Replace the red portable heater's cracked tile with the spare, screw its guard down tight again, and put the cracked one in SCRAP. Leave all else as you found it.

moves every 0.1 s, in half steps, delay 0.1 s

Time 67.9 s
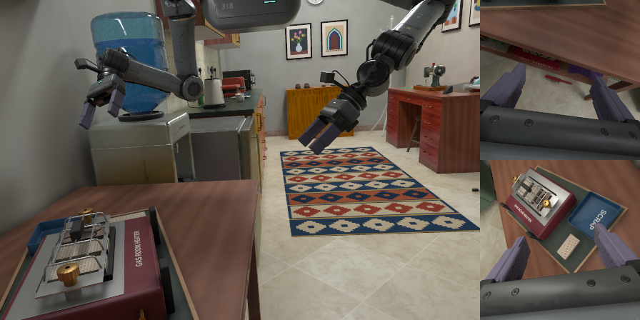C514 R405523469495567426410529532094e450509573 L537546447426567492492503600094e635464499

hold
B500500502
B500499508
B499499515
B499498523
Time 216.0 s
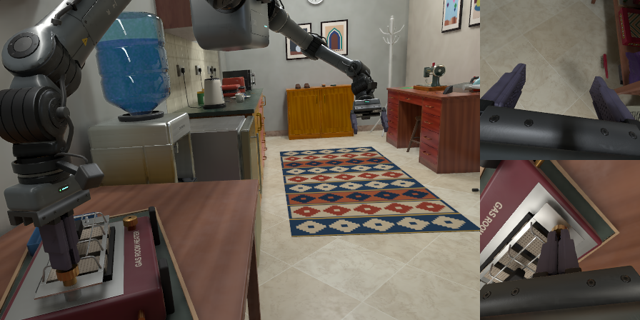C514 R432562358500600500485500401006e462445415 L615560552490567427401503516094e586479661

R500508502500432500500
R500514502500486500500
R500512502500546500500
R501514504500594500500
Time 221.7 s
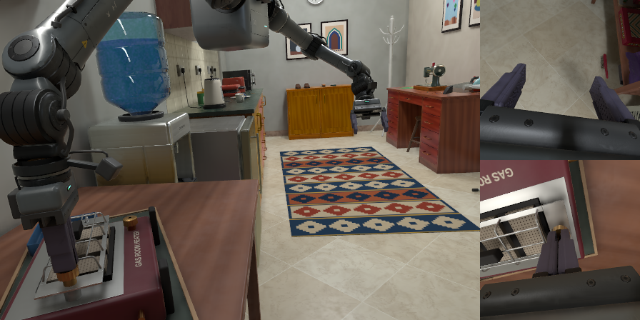C514 R432563358500600500525500403006e462446415 L614560552490567427401503516094e586479661

R500514502500596500500
R501514504500618500500
R501514506500622500500
R501514506500620500500
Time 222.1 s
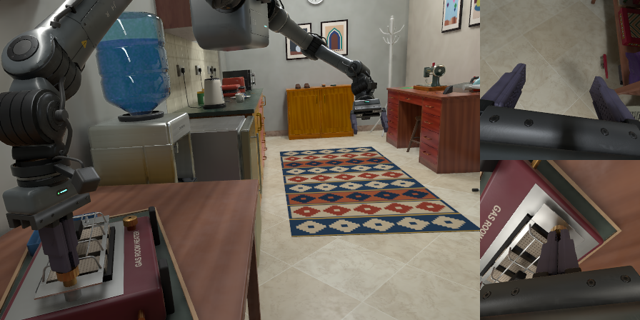C514 R432563358500600500459500409005e461446415 L614561552490567427401503516094e586479661

R501514506500620500500
R501514504500622500500
R501514504500622500500
R501512504500620500500
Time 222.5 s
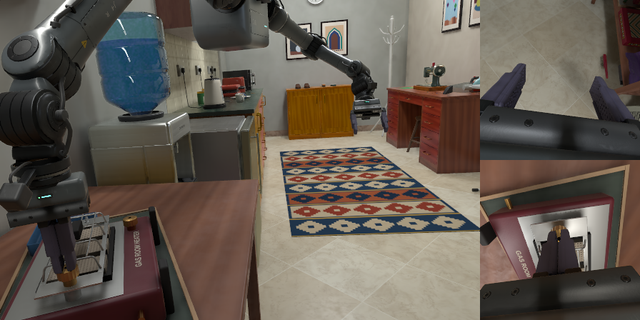C514 R432563358500600500403500475005e461446415 L614561552490567427401503516094e586479661

R501512506500622500500
R501512506500622500500
R501512506500622500500
R501512506500620500500
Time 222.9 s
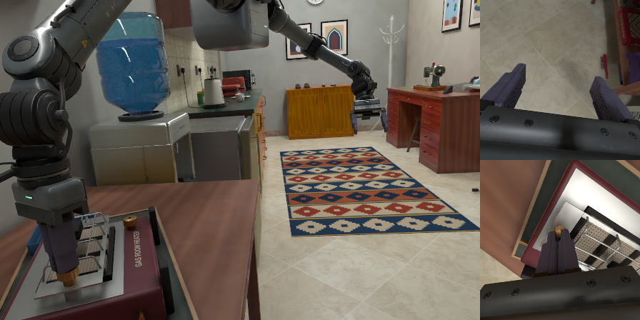C514 R432563358500600500428500569006e461446415 L614561552490567427401503516094e586479661

R501512506500620500500
R501512506500622500500
R501512504500622500500
R503512504500620500500
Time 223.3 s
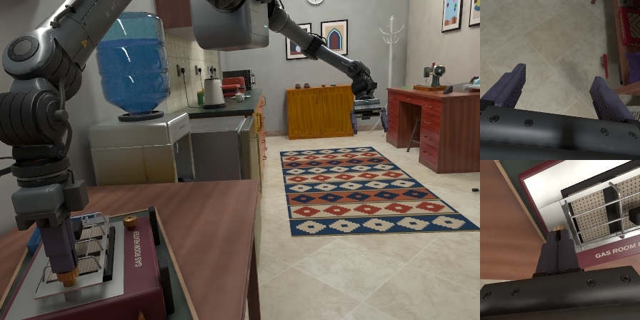C514 R431563358500600500498500600006e461446415 L614560552490567427401503516094e586479661

R503512504500620500500
R503512504500622500500
R503512504500614500500
R502512502500572500500
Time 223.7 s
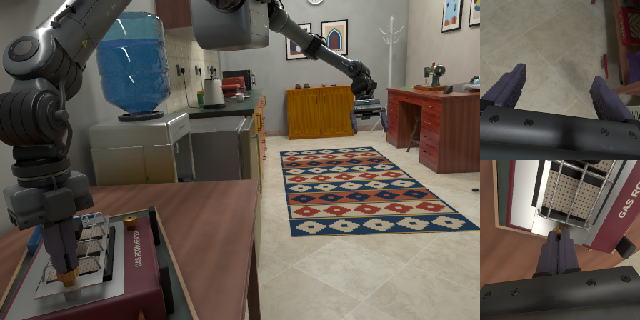C514 R431563358500600500576500565005e461446415 L614561552490567427401503516094e586479661

R500512502
R499512504500506500500
R499512504
R499510504500502500530
R498500502
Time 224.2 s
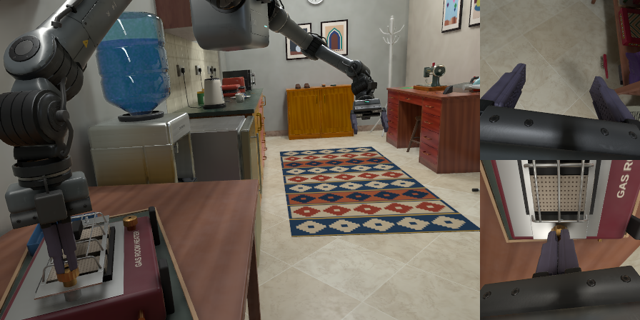C514 R432563358500600500588500548005e461446415 L614560552490567427401503516094e586479661

R498492502
R500490500
hold
R500498500
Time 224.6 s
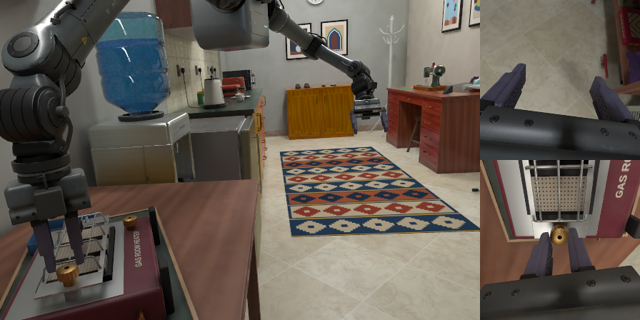C514 R432562358500600500588500548033e462444415 L615560552490567427401503516094e586479661

hold
hold
hold
R500510498
R500518498
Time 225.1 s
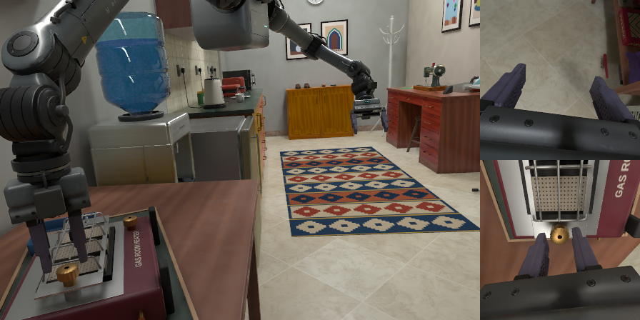C514 R432562358500600500588500547035e462444415 L615560552490567427401503516094e586479661

R500520500
R502516500
hold
hold
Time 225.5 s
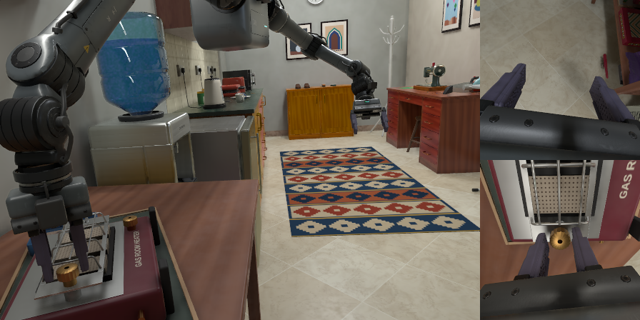C514 R432566358500600500588500547035e460448416 L615560552490567427401503516094e586479661

hold
R500500500500500500493
hold
R500502500500500500493
hold
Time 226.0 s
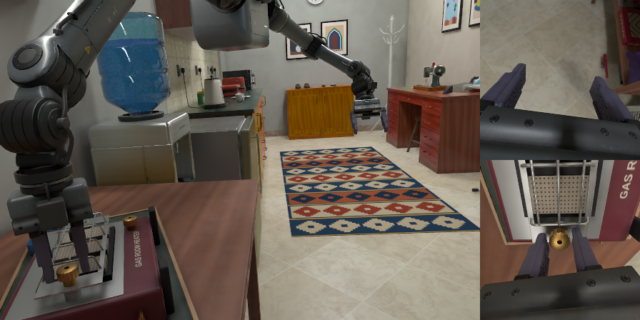C514 R432566358500600500588500547028e460448416 L615560552490567427401503516094e586479661

R500500500500500500493
hold
R500500500500500500493
hold
hold
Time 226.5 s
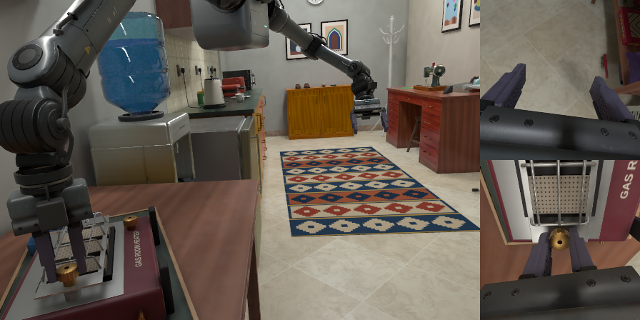C514 R432566358500600500588500548027e460448416 L615560552490567427401503516094e586479661

hold
R500500500500502500492
hold
R500500500500508500500
R500500500500524500500
R500500500500526500500
R500500500500514500500
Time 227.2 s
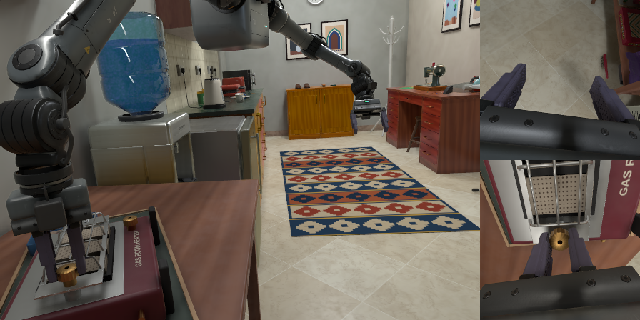C514 R432566358500600500592500538027e460448416 L615560552490567427401503516094e586479661

hold
hold
R500500500500514500500
R500500500500528500500
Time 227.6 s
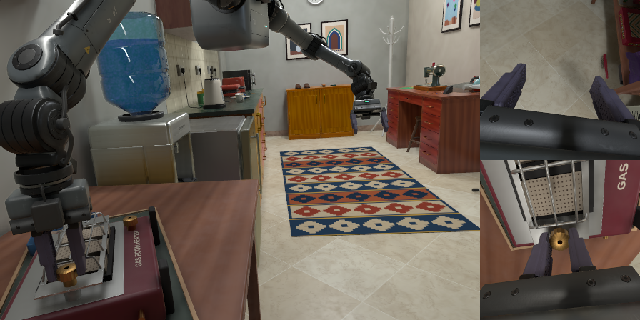C514 R432566358500600500593500536027e460448416 L615560552490567427401503516094e586479661

R500500500500532500500
R500500500500530500500
R500500500500520500500
R500500500500510500500
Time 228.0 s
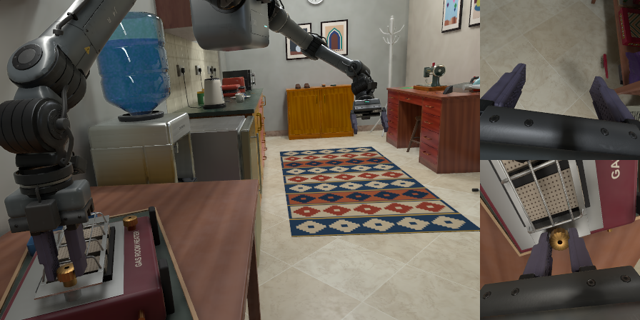C514 R432566358500600500599500517027e460448416 L615560552490567427401503516094e586479661

hold
hold
R500500500500506500511
hold
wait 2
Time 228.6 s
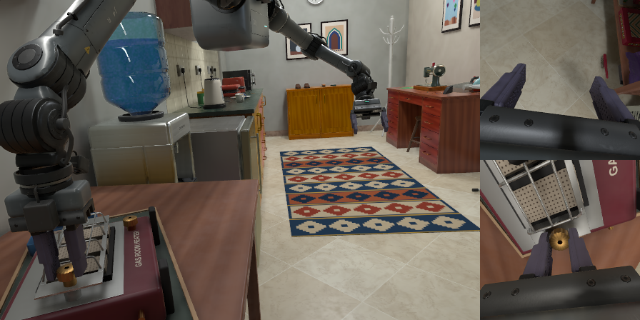C514 R432566358500600500599500514027e460448416 L615560552490567427401503516094e586479661

hold
hold
R500494500
R502484500
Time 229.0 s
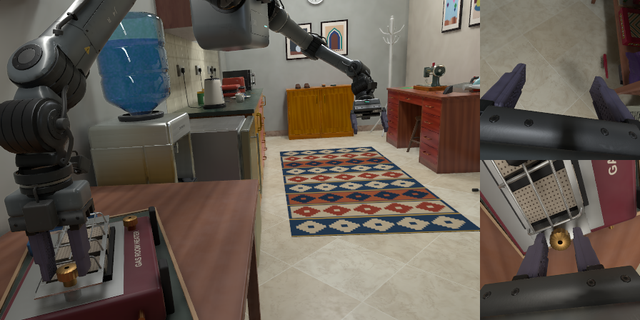C514 R432566358500600500599500513038e460448416 L615560552490567427401503516094e586479661

R501474506500490500500
R503466514500474500500
R508470529500450500500
R511482545500424500500
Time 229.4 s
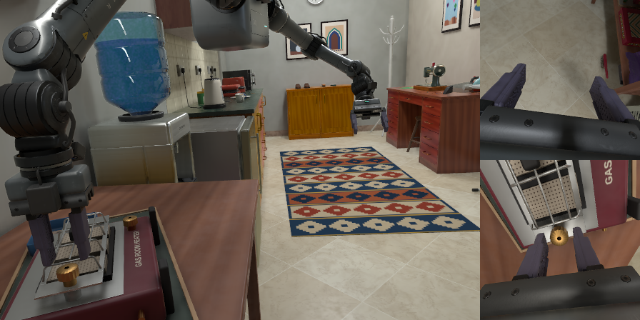C514 R432560360500600500596500527038e463442415 L614560552490567427401503516094e586479661

R514492556500408500500
R515496560502402500500
R515496560502400500500
R514494558500398500500
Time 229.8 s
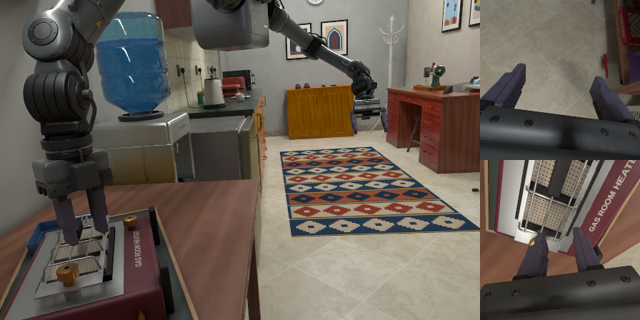C514 R436558374500600500548500588038e473432412 L615560552490567427401503516094e586479661

R516494558500400500500e528474498
R516496558500400500500e522478499
R512498559500398500500e516480501
R508498560502400502500e513482501
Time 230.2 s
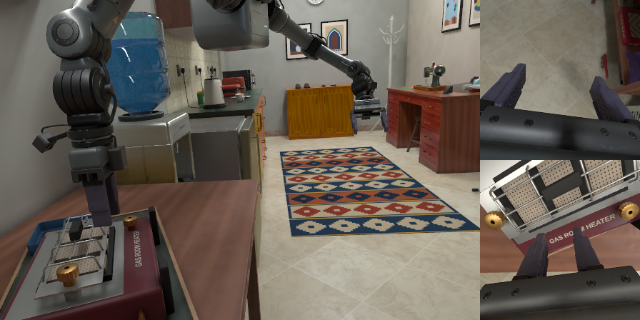C514 R439557387500600499474501596038e479427412 L615560552490567427401503516094e586479661

R506504558502400502500e506490501
R500510557500398500500e500500500
R494514558500400500500e492506500
R490516559500400500500
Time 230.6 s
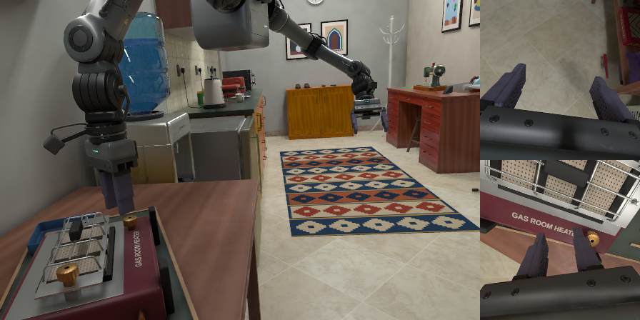C514 R439558400500600500414500552038e479426412 L615560552490567427401503516094e586479661

R491516557500400500500e488510500
R491516557502402500500e486510501
R492514549502416500500e492512500
R494508532500442500500e498512498
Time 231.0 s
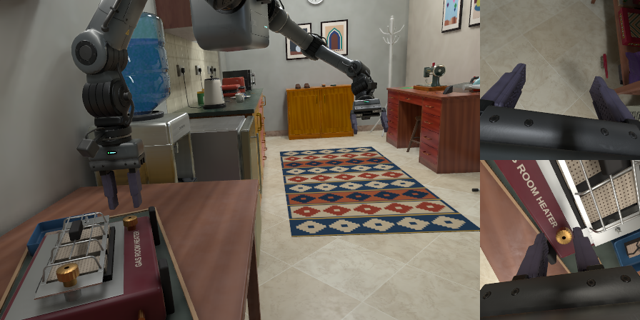C514 R436562412500600500401500483038e477428412 L614560552490567427401503516094e586479661

R497504517500466500500
R499502506
hold
hold
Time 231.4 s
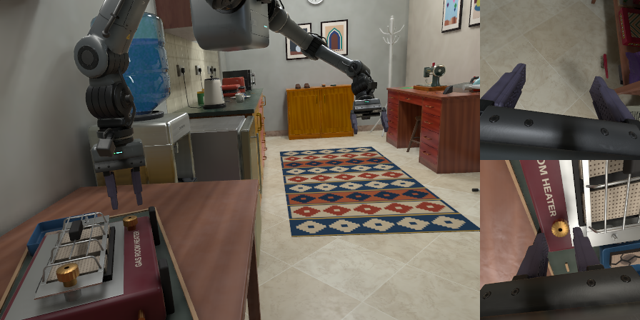C514 R436562415500600500405500469038e477429412 L615560552490567427401503516094e586479661

hold
R500506500
R500514500
R500526500
R500532500
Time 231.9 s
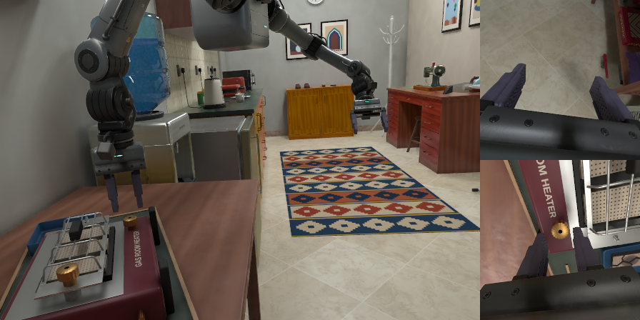C514 R436565414500600500405500469038e476430412 L615560552490567427401503516094e586479661

R500532498
R500526500
R500516500
R500510500
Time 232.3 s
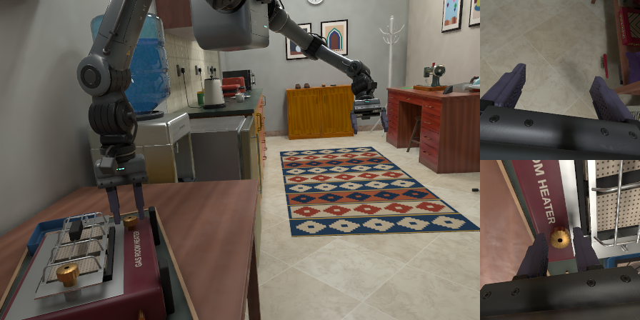C514 R436571414500600500405500469038e471435413 L615560552490567427401503516094e586479661

hold
hold
hold
R500500500500500500480
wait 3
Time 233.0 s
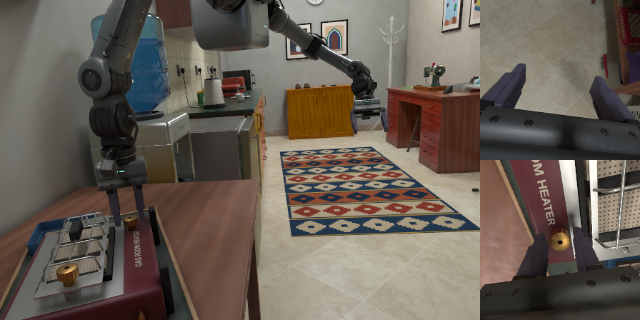C514 R436572414500600500405500469038e471435413 L615560552490567427401503516094e586479661

hold
hold
R500494500
R500484500
R498468498500498500500
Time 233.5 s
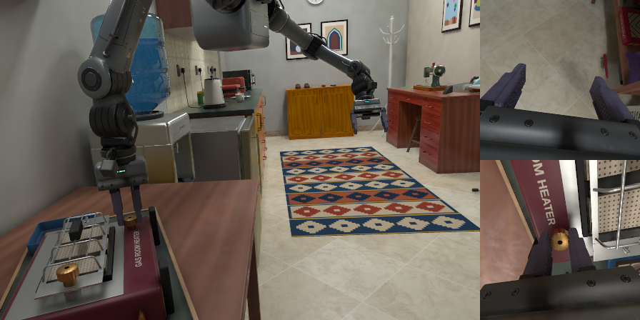C514 R436571414500600500405500469027e472434413 L615560552490567427401503516094e586479661

R496450499
R482446500500494500500e516470501
R460460502500488500500e496486503
R437478503500482498500
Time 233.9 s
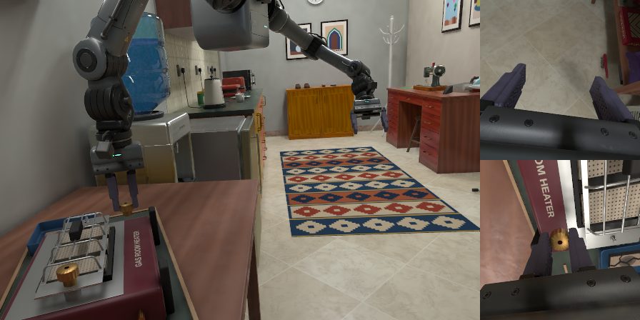C514 R434562414500600500406500466027e475429412 L615560552490567427401503516094e586479661

R421490502500476500500
R421500502500476500500
R435508501500480500500
R455512501500486500500
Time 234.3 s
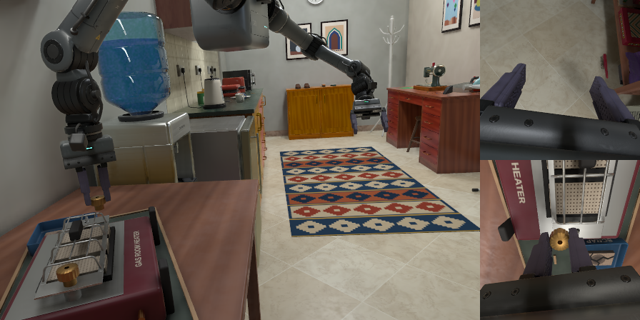C514 R417560415500600500413500450027e467436414 L614560552490567427401503516094e586479661

R480514500
R496510499
hold
hold
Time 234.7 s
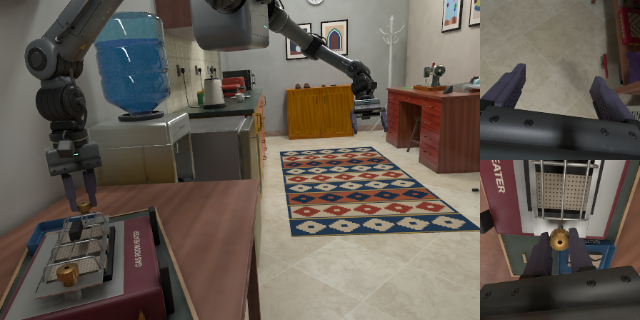C514 R413562415500600500416500446027e464438414 L615560552490567427401503516094e586479661

R500500500
hold
R500502500
R500504500
R500508500
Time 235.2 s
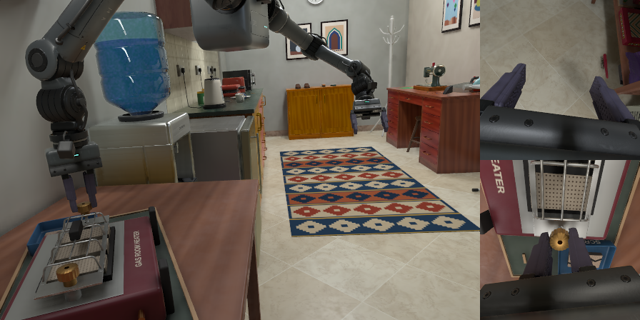C514 R413563415500600500415500447027e464439414 L615560552490567427401503516094e586479661

R500512500
R500514500
R500510500
R498506500500508500500
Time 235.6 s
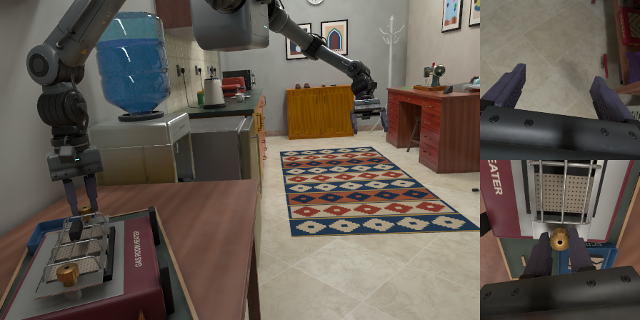C514 R413565415500600500415500447027e463440415 L615560552490567427401503516094e586479661

R498506502500522500500
R500506502500534500500
R500506502500538500500
R500506502500538500500
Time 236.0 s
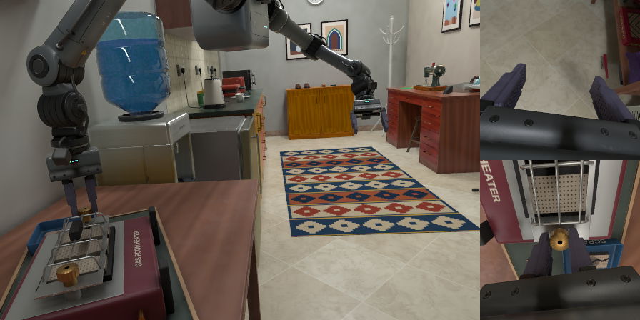C514 R413565415500600500409500459027e463440415 L615561552490567427401503516094e586479661

R498506502500538500500
R498506502500528500500
R500506502500514500500
hold
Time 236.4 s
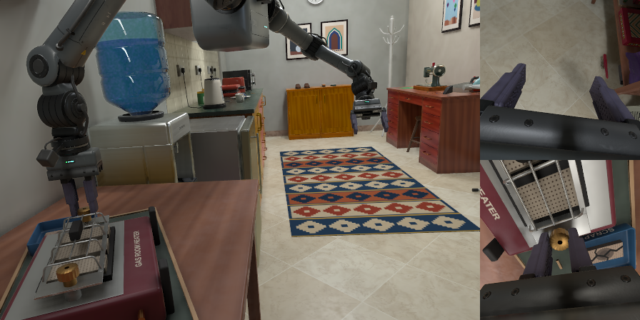C514 R413565415500600500401500483027e463440415 L615560552490567427401503516094e586479661

hold
R500506502500500500510
R498506502500500500508
hold
hold
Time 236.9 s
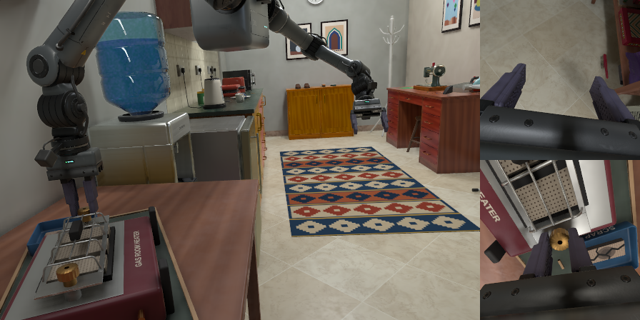C514 R413565415500600500401500485028e463440415 L615560552490567427401503516094e586479661

R502500498
R502490498
R502482500
R500478500
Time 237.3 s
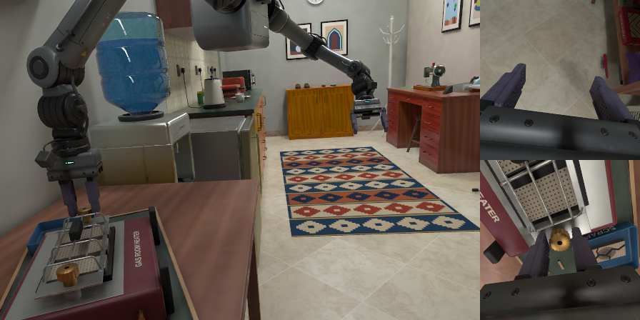C514 R413565415500600500401500485035e463440415 L615560552490567427401503516094e586479661

R498478500
R498486500
hold
hold
